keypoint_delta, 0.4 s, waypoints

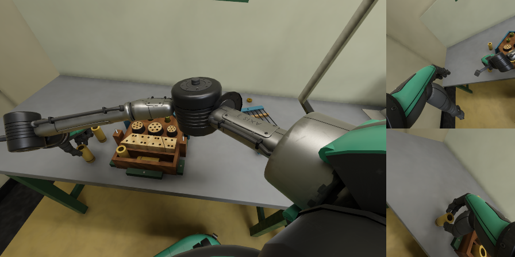R -346 428 289, -1 100 0, -24 0 97, 24, tips 15 28 124, 23 66 126, 6 67 125, -10 41 57, -22 41 52. L -464 108 90, 0 100 0, 32 0 -95, 96, tips 15 12 123, 21 -106 124, 4 -106 125, -13 -107 122, -28 -104 102. Base. Head -28 43. Camera 505, 3 74 67, 100 -4 0

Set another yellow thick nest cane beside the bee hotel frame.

R500460501497500513503500483t501511497i499493498m500496499r499502499l500501499 L500500500 B500501500
